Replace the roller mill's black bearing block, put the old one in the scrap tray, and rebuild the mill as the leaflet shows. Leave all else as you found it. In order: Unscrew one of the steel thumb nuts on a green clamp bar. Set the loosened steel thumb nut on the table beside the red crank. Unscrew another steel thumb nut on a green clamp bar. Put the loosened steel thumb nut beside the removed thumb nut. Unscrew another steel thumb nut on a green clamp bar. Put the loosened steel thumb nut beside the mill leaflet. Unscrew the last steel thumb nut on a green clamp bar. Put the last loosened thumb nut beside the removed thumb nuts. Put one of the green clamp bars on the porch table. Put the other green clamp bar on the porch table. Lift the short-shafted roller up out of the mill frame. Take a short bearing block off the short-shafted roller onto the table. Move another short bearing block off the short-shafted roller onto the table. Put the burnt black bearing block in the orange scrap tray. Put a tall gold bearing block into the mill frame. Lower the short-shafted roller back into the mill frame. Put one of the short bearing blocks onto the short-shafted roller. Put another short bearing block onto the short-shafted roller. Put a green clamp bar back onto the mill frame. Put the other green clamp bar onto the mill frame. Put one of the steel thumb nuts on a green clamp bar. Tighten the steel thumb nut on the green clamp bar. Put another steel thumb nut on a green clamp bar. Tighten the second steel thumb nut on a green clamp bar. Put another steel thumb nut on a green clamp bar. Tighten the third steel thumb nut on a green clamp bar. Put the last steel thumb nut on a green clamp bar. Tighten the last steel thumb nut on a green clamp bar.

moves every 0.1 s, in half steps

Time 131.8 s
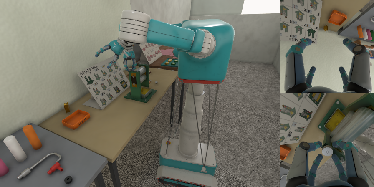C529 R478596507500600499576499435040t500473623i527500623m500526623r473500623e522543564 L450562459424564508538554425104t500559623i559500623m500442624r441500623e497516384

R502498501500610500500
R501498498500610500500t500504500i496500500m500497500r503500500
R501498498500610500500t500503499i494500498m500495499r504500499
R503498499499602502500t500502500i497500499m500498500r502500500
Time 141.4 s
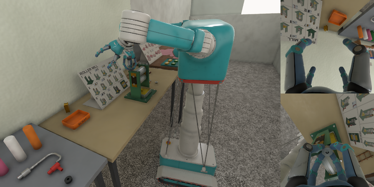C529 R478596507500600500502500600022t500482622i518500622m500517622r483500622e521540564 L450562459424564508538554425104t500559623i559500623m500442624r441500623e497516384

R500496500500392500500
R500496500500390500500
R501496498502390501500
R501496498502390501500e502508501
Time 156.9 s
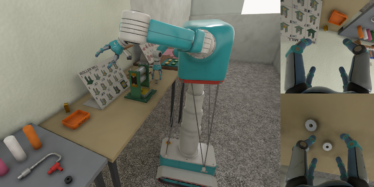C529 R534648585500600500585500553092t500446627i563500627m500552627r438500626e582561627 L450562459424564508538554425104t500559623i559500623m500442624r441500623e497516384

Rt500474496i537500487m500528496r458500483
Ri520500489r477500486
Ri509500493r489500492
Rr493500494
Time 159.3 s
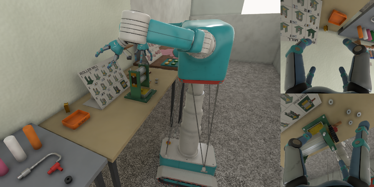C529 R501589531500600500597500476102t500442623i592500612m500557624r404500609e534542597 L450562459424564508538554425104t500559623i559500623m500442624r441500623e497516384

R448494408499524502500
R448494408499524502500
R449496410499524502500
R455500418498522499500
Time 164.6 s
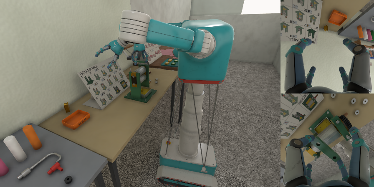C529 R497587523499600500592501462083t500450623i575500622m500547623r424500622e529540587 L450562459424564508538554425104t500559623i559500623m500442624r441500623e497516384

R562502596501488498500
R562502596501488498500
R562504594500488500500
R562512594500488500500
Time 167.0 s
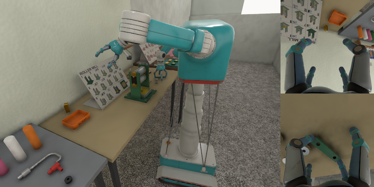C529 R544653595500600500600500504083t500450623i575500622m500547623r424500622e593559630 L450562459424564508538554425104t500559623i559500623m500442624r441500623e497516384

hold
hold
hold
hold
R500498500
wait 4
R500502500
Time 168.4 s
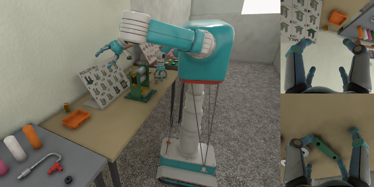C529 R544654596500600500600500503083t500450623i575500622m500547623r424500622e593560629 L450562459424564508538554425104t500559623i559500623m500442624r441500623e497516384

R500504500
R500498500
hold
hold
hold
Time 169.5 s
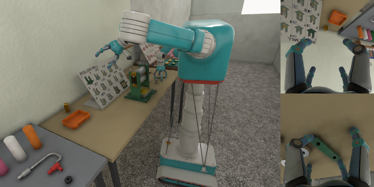C529 R544654596500600500600500503086t500449623i575500622m500548623r423500621e592560629 L450562459424564508538554425104t500559623i559500623m500442624r441500623e497516384

Rt500497500m500503500
Rm500503500
Rt500498500i504500498m500505500r497500498
Rt500498500i510500495m500507500r489500494
Ri515500491r486500492
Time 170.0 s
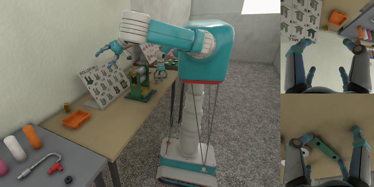C529 R544654596500600500600500503096t500445623i581500619m500555623r417500618e593560629 L450562459424564508538554425104t500559623i559500623m500442624r441500623e497516384

Ri514500492r489500493
Rt500499500i509500494r492500494
Rt500499500i507500495r494500495
Ri504500496r494500494
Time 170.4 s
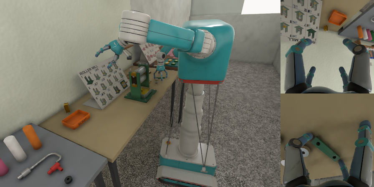C529 R544654596500600500600500503099t500444623i594500611m500557623r407500612e593560629 L450562459424564508538554425104t500559623i559500623m500442624r441500623e497516384

R503492499r497500497
R503476499i501500499r497500497
R501456498499502502500i503500497r498500498
R496428492500508500500i503500497r498500498
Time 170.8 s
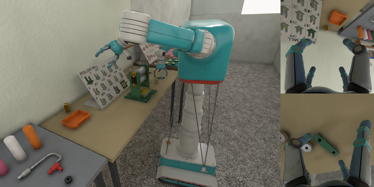C529 R544649595500600500600500503099t500444623i594500611m500557623r407500612e594557630 L450562459424564508538554425104t500559623i559500623m500442624r441500623e497516384

R491410482500512500500t500499500i503500497m500501500
R481404469500514500500
R472408455500516500500r498500498
R467412447500516500500t500499500r498500498
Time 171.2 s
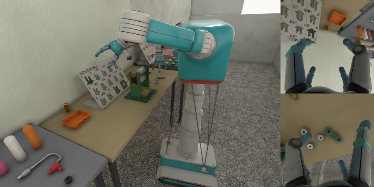C529 R538628588499600500600501491101t500443623i593500611m500557623r409500613e592549631 L450562459424564508538554425104t500559623i559500623m500442624r441500623e497516384

R464416442500516500500
R462418442501516498500e435488487
R462418442501516498500r496500497
R462416442500516500500
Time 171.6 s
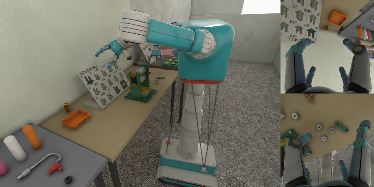C529 R529610575500600500598500479101t500442623i593500611m500557623r409500613e579547628 L450562459424564508538554425104t500559623i559500623m500442624r441500623e497516384

R463418440500514500500
R459422438500514500500r497500497
R454430433500516500500r497500497
R451440425500518500500r497500497
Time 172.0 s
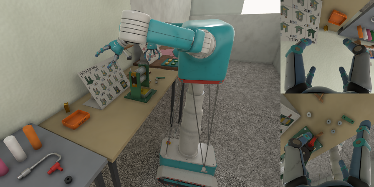C529 R520594561500600500595500467101t500442623i593500611m500557623r407500612e562544622 L450562459424564508538554425104t500559623i559500623m500442624r441500623e497516384

R448452420500516500500
R444466415499516502500
R445480415499516502500
R451492425500514500500
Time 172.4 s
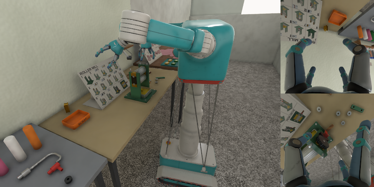C529 R508588545500600500590501457101t500442623i593500611m500557623r407500611e543543607 L450562459424564508538554425104t500559623i559500623m500442624r441500623e497516384

R460500441500510500500
R476510463499506502500
R491514482
R499510496
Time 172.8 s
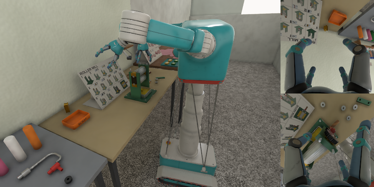C529 R502590536499600500588501453101t500442623i593500611m500557623r407500611e536544599 L450562459424564508538554425104t500559623i559500623m500442624r441500623e497516384

hold
hold
hold
hold
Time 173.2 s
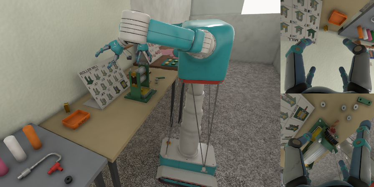C529 R502591536499600500588501453101t500442623i593500611m500557623r407500611e536545599 L450562459424564508538554425104t500559623i559500623m500442624r441500623e497516384

R501510498
R501520498t500501500m500499500
R501528498t500505501i502500498m500493501r497500498
R501530498t500502500i503500497m500498500r497500497
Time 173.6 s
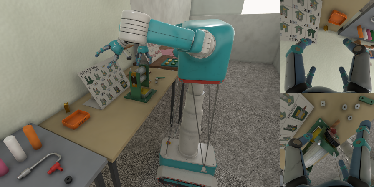C529 R502595536499600500588501453099t500444623i593500611m500556623r407500611e536547599 L450562459424564508538554425104t500559623i559500623m500442624r441500623e497516384

R501526498t500503500i502500498m500494500
R502518501t500499500i502500498m500502500r498500498
R502510501t500499500m500502500
Ri502500498
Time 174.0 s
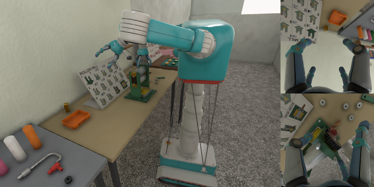C529 R502599536499600500588501453096t500445624i592500612m500554623r404500608e536549599 L450562459424564508538554425104t500559623i559500623m500442624r441500623e497516384

Ri504500496
Rt500505500m500496500
Rt500506500
Rm500495500
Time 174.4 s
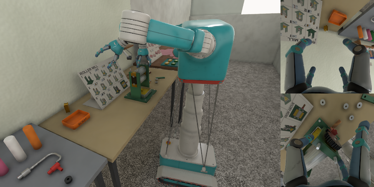C529 R502599536499600500588501453091t500448624i592500612m500552623r404500608e536549599 L450562459424564508538554425104t500559623i559500623m500442624r441500623e497516384

Rm500495500
Rm500495500
Rt500501500m500501500
Rt500499500m500498500
Rt500503500i503500497m500492500r502500502
Rt500507499i500500499m500486499r505500504
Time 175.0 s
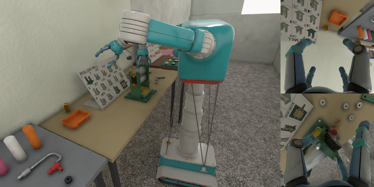C529 R502599536499600500588501453085t500450623i592500612m500549623r404500609e536549599 L450562459424564508538554425104t500559623i559500623m500442624r441500623e497516384

Rt500508500i497500502m500486499
Rt500509499i496500503m500485498r505500504
Rt500509499i497500502r505500504
R500488500i499500501r505500504
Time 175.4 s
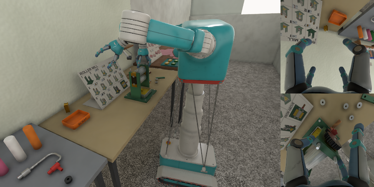C529 R502599536499600500588501453083t500451623i585500618m500548623r411500614e536549599 L450562459424564508538554425104t500559623i559500623m500442624r441500623e497516384

R502476501r506500504
R502468501i501500499r506500504
R502468501r506500504
R503472499r506500503
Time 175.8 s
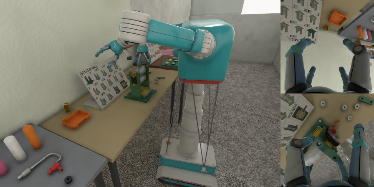C529 R502593536499600500588501453083t500451623i585500618m500548623r417500619e536546599 L450562459424564508538554425104t500559623i559500623m500442624r441500623e497516384

R503476499i497500502
R502484501
Ri496500502r504500502
Ri499500501r504500502
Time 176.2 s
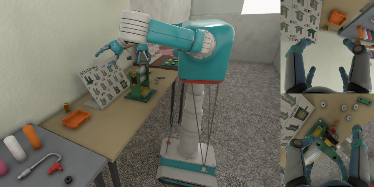C529 R502591536499600500588501453083t500451623i582500619m500547623r421500620e536545599 L450562459424564508538554425104t500559623i559500623m500442624r441500623e497516384

hold
Ri499500500
Ri502500499
R503498497
Ri499500500
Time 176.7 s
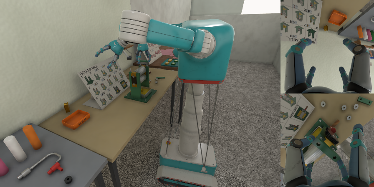C529 R502591536499600500588501453083t500451623i584500618m500547623r424500622e536545599 L450562459424564508538554425104t500559623i559500623m500442624r441500623e497516384

Ri501500499
hold
hold
R504484508500504500500
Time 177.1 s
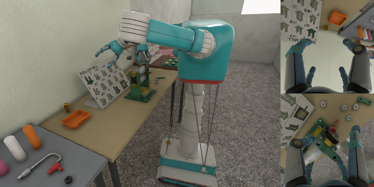C529 R502591536499600500588501453083t500451623i580500620m500547623r424500622e536545599 L450562459424564508538554425104t500559623i559500623m500442624r441500623e497516384

R506472521500508500500
R513478550500512500500
R520492582498514499500 L504498501
R522506600498516499500 L515500513500502500500
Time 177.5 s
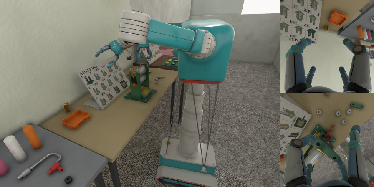C529 R505588549499600500583500445083t500451623i580500620m500547623r424500622e542543607 L451562460424564508538554425104t500559623i559500623m500442624r441500623e497516384

R522518602500516500500 L527504526500506500500
R522534595500516500500 L545508542500508500500
R520548588500516500500 L561512558501510498500
R517564579500516500500 L570512569499514497500
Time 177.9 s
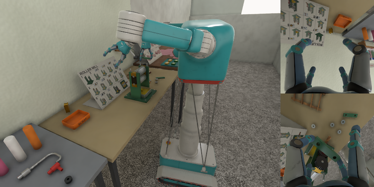C529 R509595567499600500577500436083t500451623i580500620m500547623r424500622e558545620 L459564468425565512534554423104t500559623i559500623m500442624r441500623e493516391

R514576568500516500500 L573514572498514499500
R512584561500516500500e546524521 L575516573500514500500
R511586556500516500500 L573516572501514498500
R512588554500516500500 L573520572501516498500
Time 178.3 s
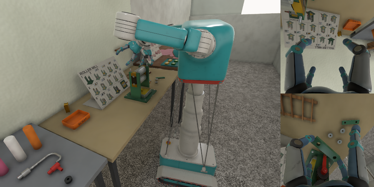C529 R512615583500600500568500426083t500451623i580500620m500547623r425500622e569550625 L477568485427566521525553419104t500559623i559500623m500442624r441500623e489517407

R512588554500516500500 L572524570500516500500
R511588552500516500500 L568530568500514500500
R508590547499516502500 L566536570502514501500
R507590536499516502500 L564542569501514503500
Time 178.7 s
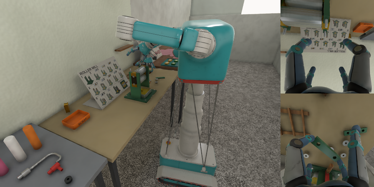C529 R515635594500600500558500419083t500451623i580500620m500547623r425500622e575558626 L491576501430565529516554417104t500559623i559500623m500442624r441500623e487520427

R506586527500514500500 L563548566501514503500
R501570515500510500500 L558554563499514502500
R501556504500506500500 L551560556500514500500
R502538501 L532562538502508501500
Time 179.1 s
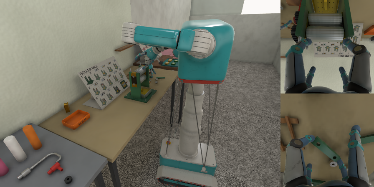C529 R515650597500600500553500415083t500451623i580500620m500547623r425500622e575566624 L503588513432565535507554416104t500559623i559500623m500442624r441500623e490528445

R501526498 L513562517
R501512498 L503548505
L500530500
L502514501
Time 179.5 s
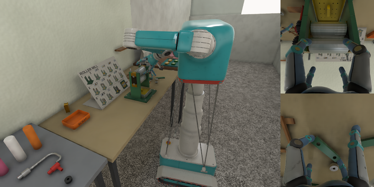C529 R515653597500600500553500415083t500451623i580500620m500547623r425500622e575569623 L503597515432564536507554416104t500559623i559500623m500442624r441500623e491535450

hold
hold
L501498498
hold
hold
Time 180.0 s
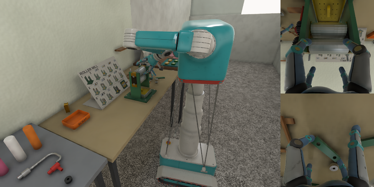C529 R515653597500600500553500415083t500451623i581500620m500547623r425500622e575569623 L503597515432564536507554416104t500559623i559500623m500442624r441500623e491536450

R500498500
hold
R500496500
R500496500
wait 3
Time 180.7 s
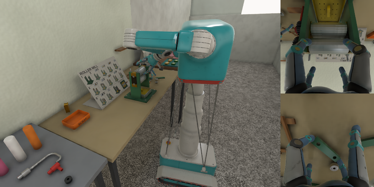C529 R515653597500600500553500415083t500451623i581500620m500547623r425500622e575569623 L503597515432564536507554416104t500559623i559500623m500442624r441500623e491536450

R503502499
R503506499
R500506500
R500504500
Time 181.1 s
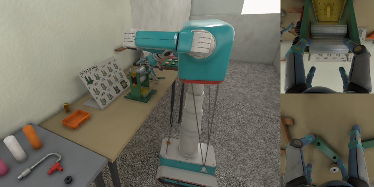C529 R515654597500600500553500415083t500451623i581500620m500547623r425500622e575569622 L503597515432564536507554416104t500559623i559500623m500442624r441500623e491536450

R501504498
R503504499
R502504501
R502506501
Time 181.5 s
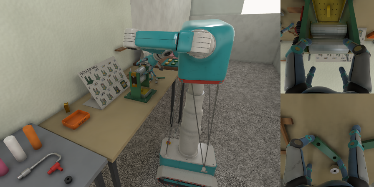C529 R515655597500600500553500415083t500451623i581500620m500547623r425500622e575570622 L503597515432564536507554416104t500559623i559500623m500442624r441500623e491536450

R502498501
hold
hold
R501498498
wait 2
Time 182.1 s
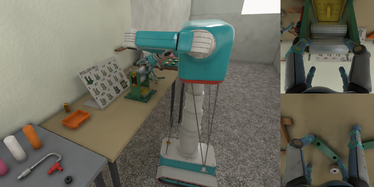C529 R515655597500600500553500415083t500451623i581500620m500547623r425500622e575570622 L503597515432564536507554416104t500559623i559500623m500442624r441500623e491536450

Rt500507500i503500498m500490500
Rt500502500i501500500m500497500
Rt500499500m500501500
Rt500498500m500502500
Rt500497501m500503500
Ri499500501
Rt500497500i504500497m500506500r494500497
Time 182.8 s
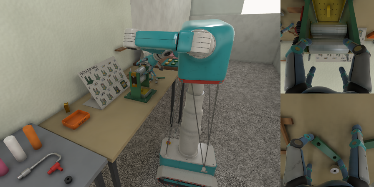C529 R515655597500600500553500415090t500447624i582500620m500551623r425500622e575570622 L503597515432564536507554416104t500559623i559500623m500442624r441500623e491536450

Rt500497500i507500495m500506500r490500495
Ri506500496m500505500r490500495
Rt500499500i506500496r489500493
Ri509500493r491500494
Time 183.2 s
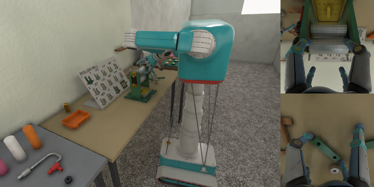C529 R515655597500600500553500415098t500444624i586500617m500556623r412500615e575570622 L503597515432564536507554416104t500559623i559500623m500442624r441500623e491536450

Rr493500494
Ri506500495r495500495
R502494501t500499499i506500495r496500496 L500502500t500497500i497500500m500502500r503500500
R502478501i504500496r496500497 L496512501t500492501i490500501m500509501r510500501
